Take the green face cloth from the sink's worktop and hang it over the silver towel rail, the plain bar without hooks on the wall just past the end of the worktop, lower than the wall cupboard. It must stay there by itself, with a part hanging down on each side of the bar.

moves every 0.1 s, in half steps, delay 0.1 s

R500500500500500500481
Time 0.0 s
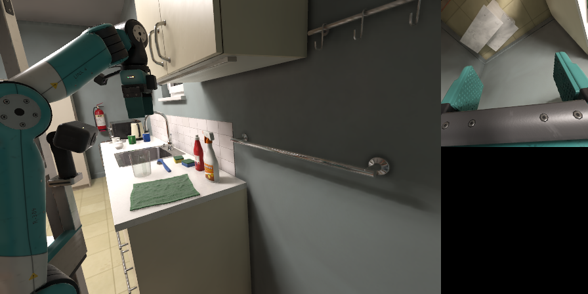C513 R445509394500600500489500599094e413500336

R498512510500504500500
R496534526502512499500
R491556543502520499500
R487572556502526499500
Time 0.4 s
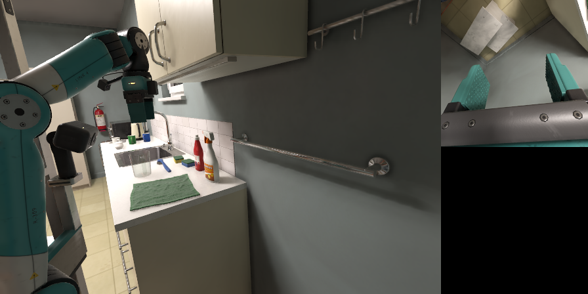C513 R444516399500600501497499600075e412500336

R486582563504530498500
R488588567504532500500
R488588567504534500500
R488588567504534500500
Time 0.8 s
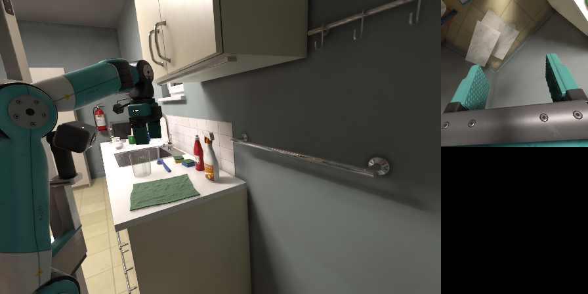C513 R442534413501600502521497598075e413501341

R486586567506536499500
R487588569504536500500
R486586567505536502500
R488586567505538502500
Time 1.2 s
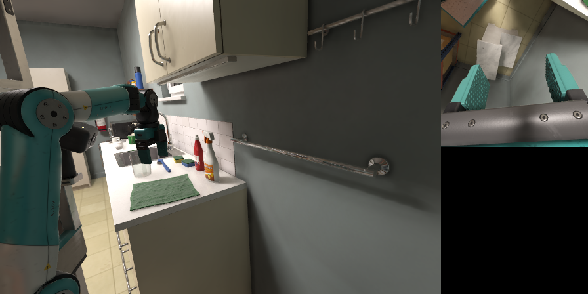C513 R439553427502600505545495589075e415503350

R485586566505538502500
R487586565506538504500
R488580562506536504500
R490578561505538507500
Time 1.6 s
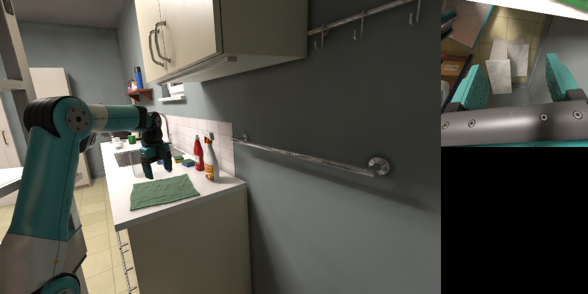C513 R436571441501600508568493573075e416507362

R487576560505538507500
R487574556505536507500
R487570554504534509500
R490568552505536511500
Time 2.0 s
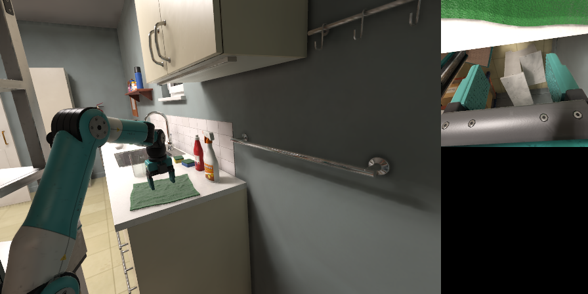C513 R433587453498599511586496552075e418514375

R492558545504532509500
R493540534503522507500
R495526519502514504500
R500510509501506502500
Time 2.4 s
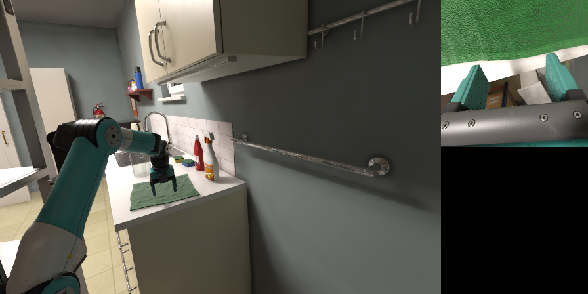C513 R431596460495599513594500535075e420519382

hold
hold
R500502500
R499516507
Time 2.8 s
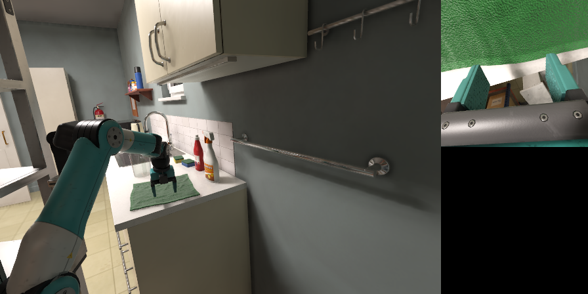C513 R431597461495599513594500535075e420520382

R495534513
R494546516
R493548514
R497540508
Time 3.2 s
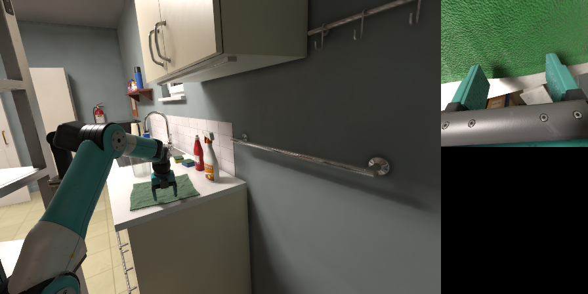C513 R430605464495599513594500535075e420524387

R499528503
R500516500
hold
hold
R500510500500500500490
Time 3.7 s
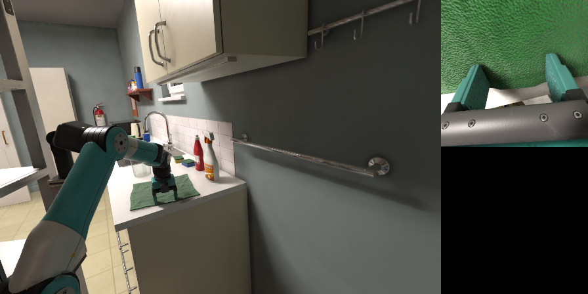C513 R430608464495599513594500535075e420525388

R500508500500500500490
R500508500500500500490
R500508500500500500490
R500508500501500502490
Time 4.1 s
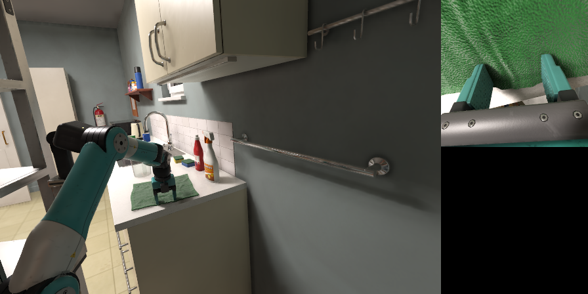C513 R430608464496599513594500535056e420525388

R500508500501500502490
R500508500500500500490
R497508499500500500490
R497508499500500500490
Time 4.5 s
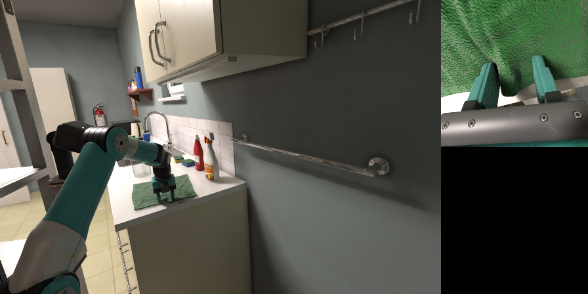C513 R430608464495599513594500535036e420525388

R499508498500500500490
R500508500500500500490
R500508500500500500490
R500508500500500500490
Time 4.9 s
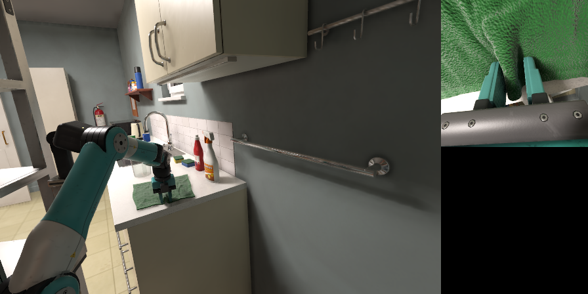C513 R430608464496599513594499534017e420525388

R499508498501500502492
R499508498499500503492
R499508498498500501495
R499508498500500500495
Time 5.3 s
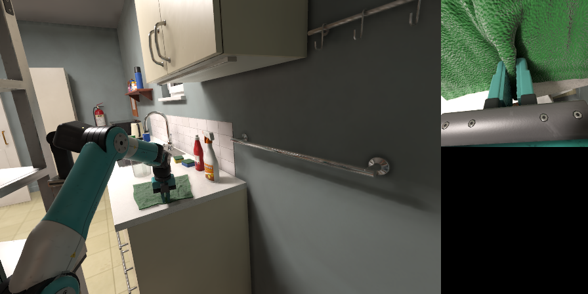C513 R430608464495599513594500534008e420525388

hold
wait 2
R500504500
R500494500e502490504
R500480500e502474504
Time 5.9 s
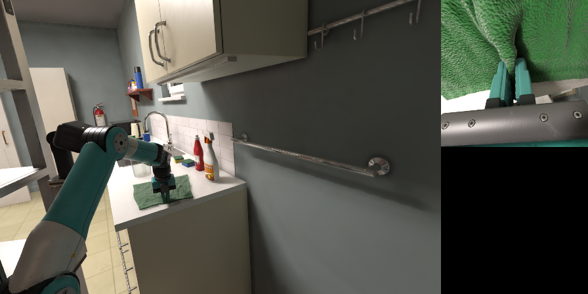C513 R430607464495599513594500534007e420524388

R499466498e501460502
R499454498e499456498
R500448500e498456496
R501450502e499458498
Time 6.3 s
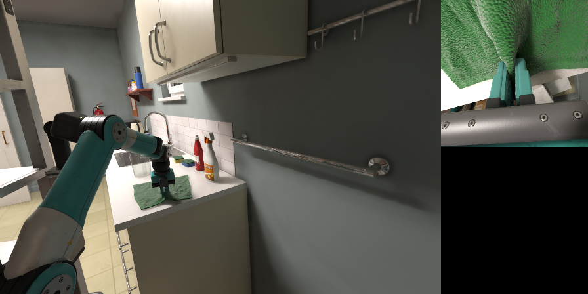C513 R430598464495599513594500534007e420515388

R500456500e500458500
R500460500e500460500
R500462500e501460502
R500460500e501458502
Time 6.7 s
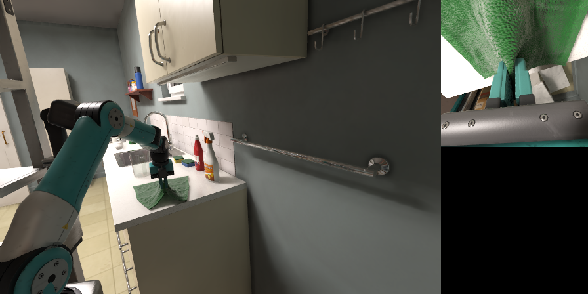C513 R430589464495599513594500534007e420506388

R500458500e500456500
R500456500e500456500
R500458500e500458500
R500458500e500460500
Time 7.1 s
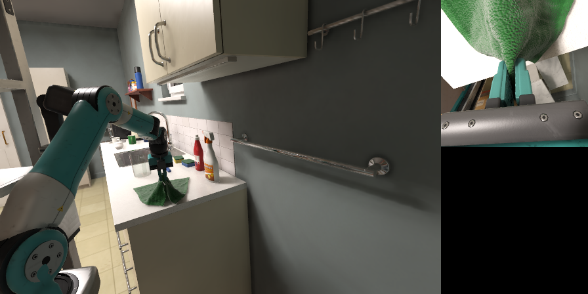C513 R430580464495599513594500534007e420497388

R500458500e500460500
R500460500e500460500
R500462500e500460500
R500462500e500460500
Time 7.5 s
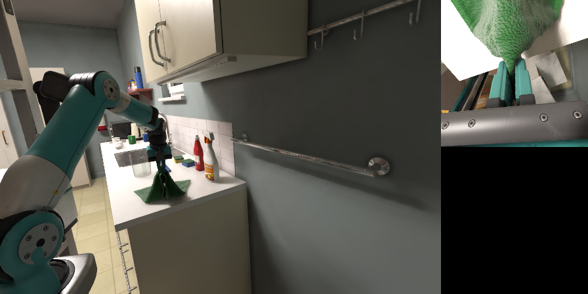C513 R430571464495599513594500534007e420489388

R500460500e500460500
R500462500e500460500
R500470500e500464504
R500482500e500474504
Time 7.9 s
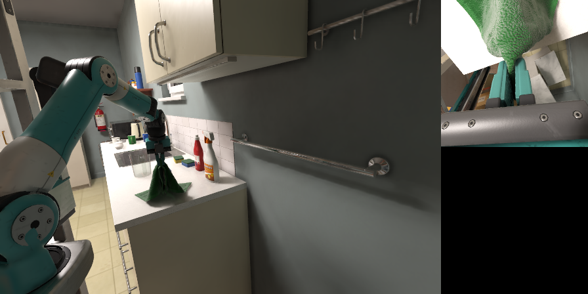C513 R430563464495599513594500534007e420480388

hold
hold
hold
hold
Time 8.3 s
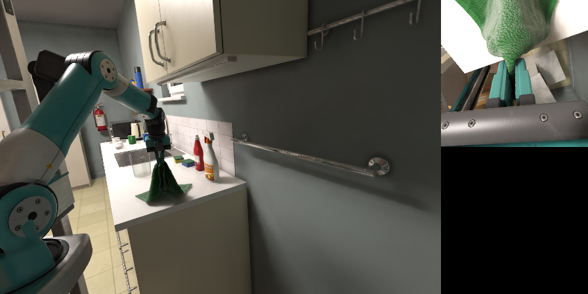C513 R430563464495599513594500534007e420479388

hold
hold
R515482485502494495500
R531464467504488489500
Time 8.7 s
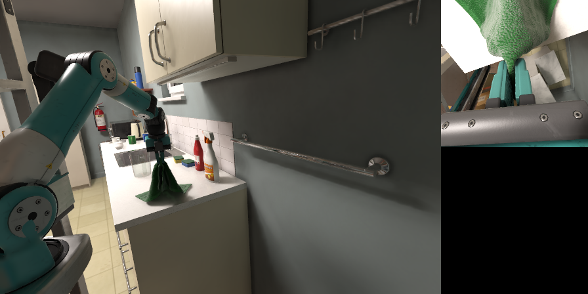C513 R431561463496599513593499536007e420478387

R545448448509482485500
R555444436510478483500
R557448427512474482500
R555456427512472482500
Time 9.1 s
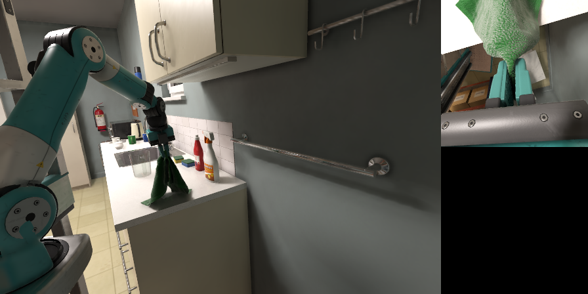C513 R442551450505598521586485549007e421467373

R552460425513470479500
R549466428513470479500
R548470426512470477500
R550470425511472475500
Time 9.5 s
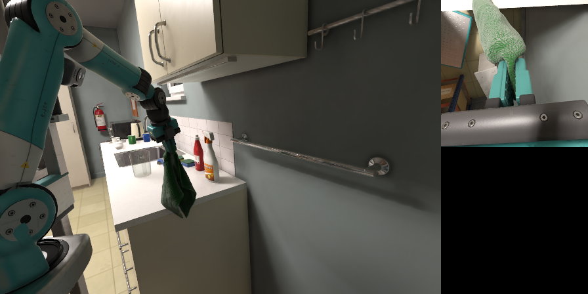C513 R453543435513594532569468564008e420459356

R548468426508474473500
R550468425507476471500
R552468425504478470500
R553468426504480470500
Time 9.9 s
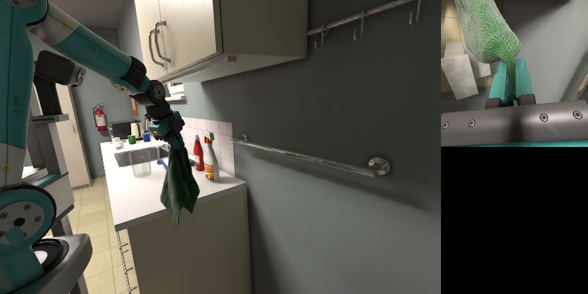C513 R464537419526588541548452573008e415454340

R555464427503482466500
R557462427500484465500
R561460429497488464500
R564458432496490462500
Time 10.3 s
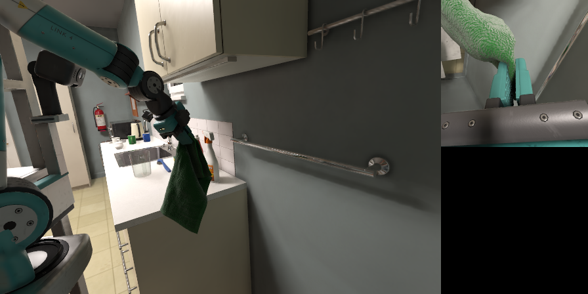C513 R476529403541579546526442577008e409453329

R565452434496494462500
R566450436495496463500
R567448440492498462500
R569446443492500462500
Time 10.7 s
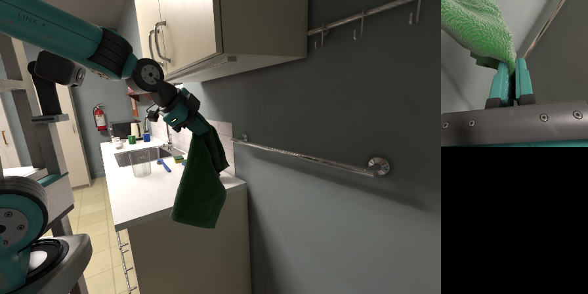C513 R490518390560567545506441580007e404453324

R571442447492500462500
R570442450490502463500
R573438452488504462500
R574436454488504464500
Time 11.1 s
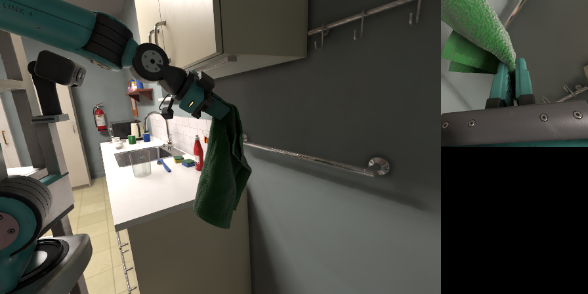C513 R506506379576551540491447584006e403453325

R575436456486504464500
R575436458486506464500
R578438468486506464500
R586438473485504465500
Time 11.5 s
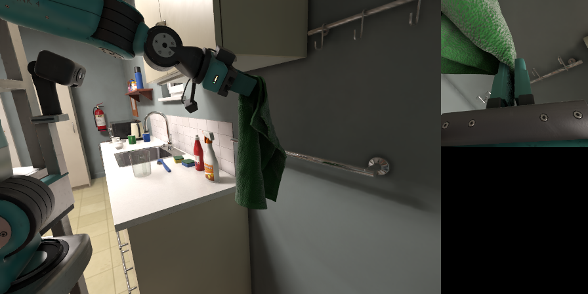C513 R522492370588533533482459589006e408453328

R594444489485502467500
R599452507487500471500
R597464527491498475500
R594472539496498480500
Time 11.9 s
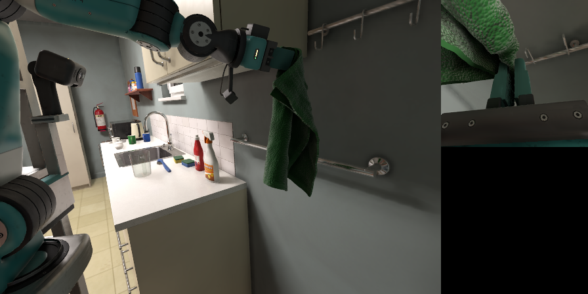C513 R543482371594516531475472593006e424455333

R593482553497496484500
R590486561498494486500
R587490564500494489500
R587490564501494488500
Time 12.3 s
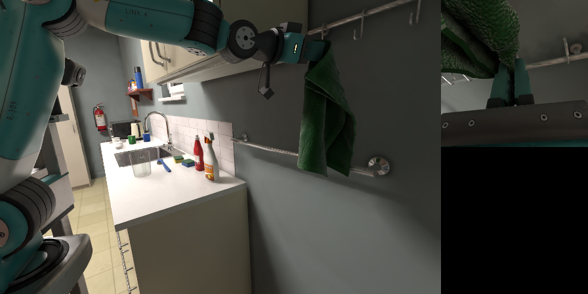C513 R562478383594507533469477592006e443461340

R589492563501494488500
R584492561501494488500
R566492552500496491500
R547494538499496494500
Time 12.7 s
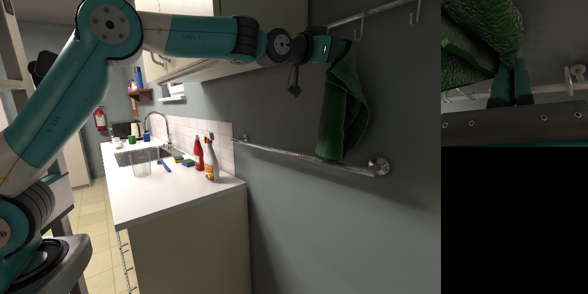C513 R580477395593500536465479591006e460474348

R525496522
hold
R499498503502500499500
hold
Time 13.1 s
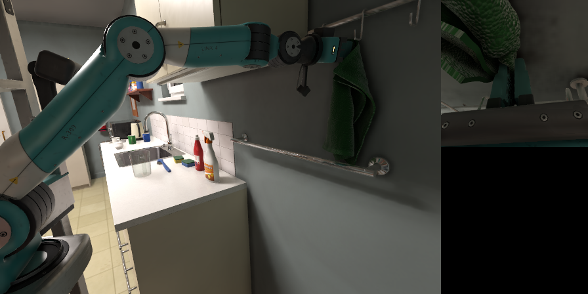C513 R583476397593498537464479591006e464478350

hold
R498526501499500503500
R498554501495500504500
R500574500496500506500
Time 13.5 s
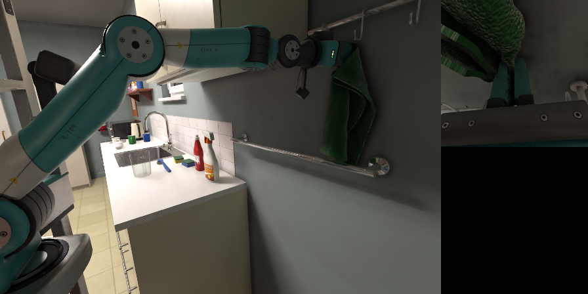C513 R583481397593500537464480591006e464478350

R500586500494500507500
R500592500494500507500
R500592500494498507500
R500594500495498509500
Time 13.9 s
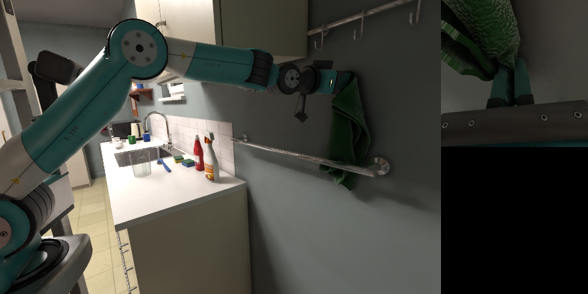C513 R583500397593506537465481592006e466480351

R499592498495500509500
R492586497494500507500
R485584491493500505500
R468578481492500501500
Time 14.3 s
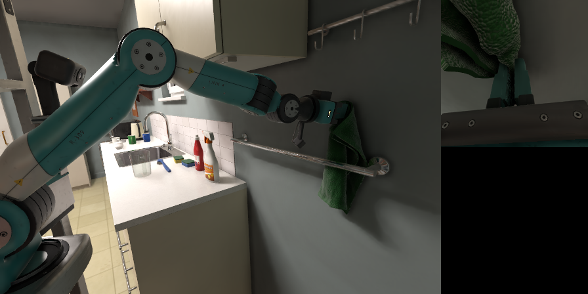C513 R581520396592513537466483592006e468482352

R455566472492498497500
R443560466493498494500
R443558464493500494500
R444558468490500493500
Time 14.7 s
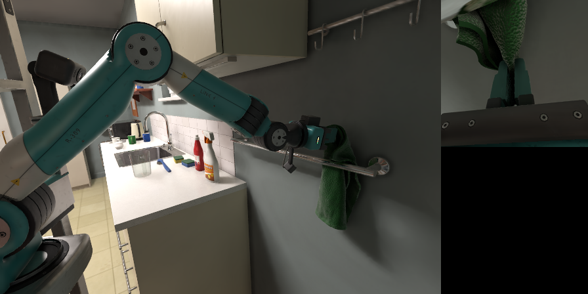C513 R570533390592512536465489593006e466480349

R455560472490498493500
R464568479490498493500
R473574483490498493500
R488576492491500495500
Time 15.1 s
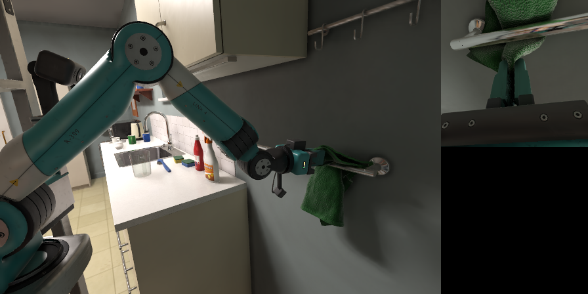C513 R562547385593509537463497593006e469482349

R502570499
R510560509497500499500
R513548510
R510528509
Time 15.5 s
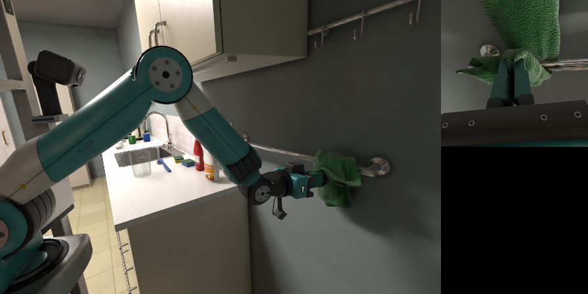C513 R564560386593509536464500593006e476491352

hold
hold
hold
hold
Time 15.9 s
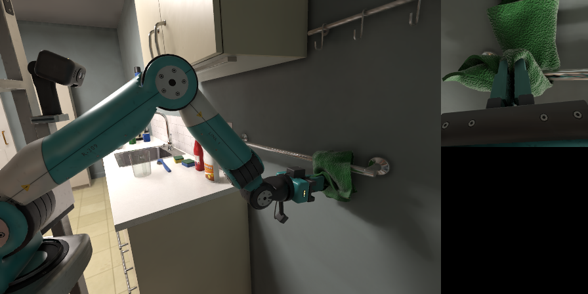C513 R564562386593509536464500593006e477493352

hold
hold
hold
hold
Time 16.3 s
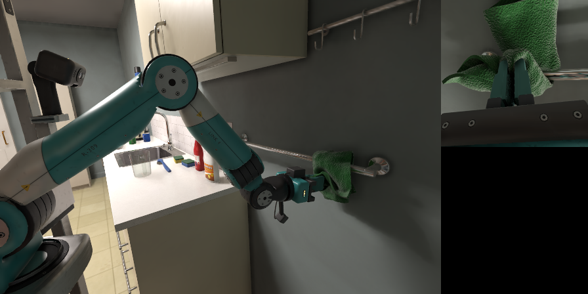C513 R564562386593509536464500593006e477493352

hold
hold
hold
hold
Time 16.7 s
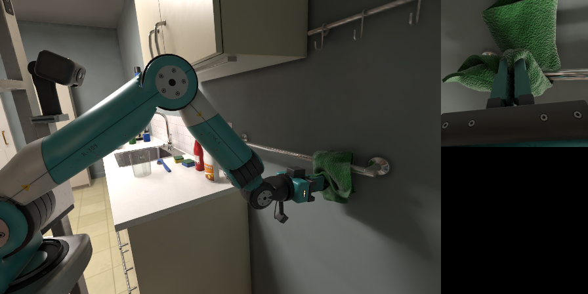C513 R564561386593509536464500593006e477493352

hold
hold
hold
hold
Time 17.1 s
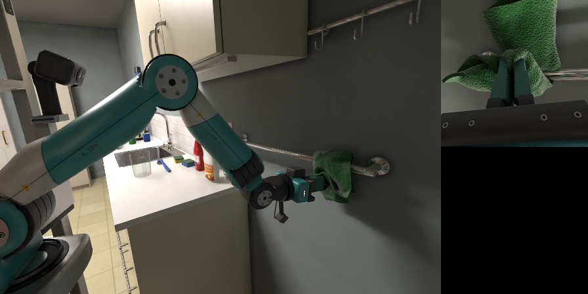C513 R564561386593509536464500593006e477493352

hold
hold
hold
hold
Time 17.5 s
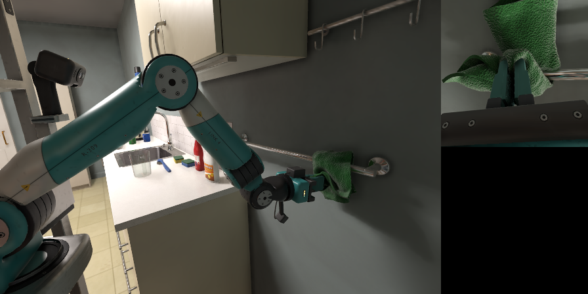C513 R564561386593509536464500593006e477493352

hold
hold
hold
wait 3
R500500500499500498540
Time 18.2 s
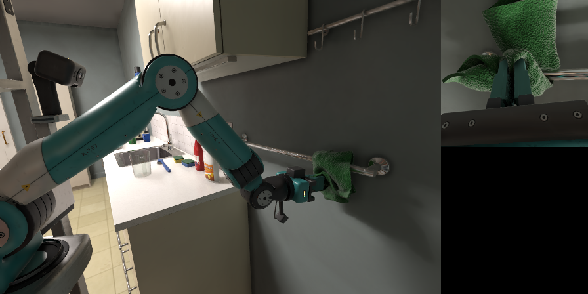C513 R564561386593509536464500593006e477493352

R500500500499500498540
R500500500500500500535
hold
hold
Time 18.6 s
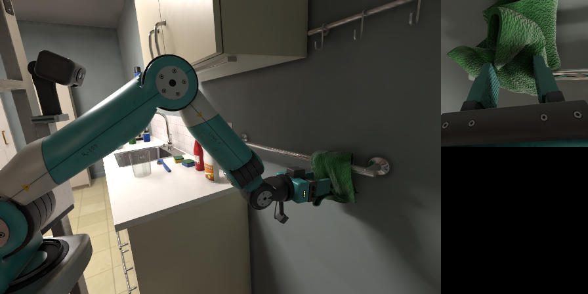C513 R564561386593509536464500593047e477493352

hold
hold
R494508496498500505500
R485522491495502513500
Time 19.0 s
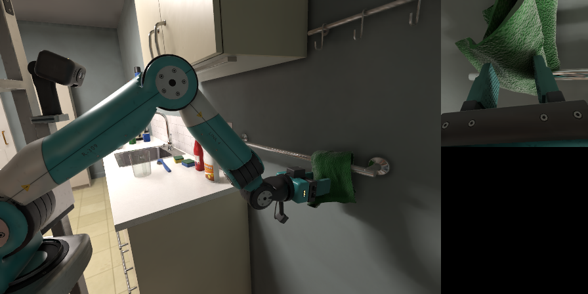C513 R564562386593510536464500593047e477492352

R478532486493502518500
R476540485492504521500
R472542482493504523500
R469544483492504526500
